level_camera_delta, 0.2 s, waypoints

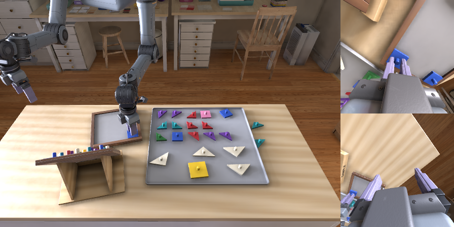R -622 579 734, 0 100 0, -81 0 59, 94. L -182 745 673, 0 100 0, -57 0 82, 20. Camera 788, -1 69 72, 100 1 0

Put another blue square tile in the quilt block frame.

R500500500 L522481507500501500507
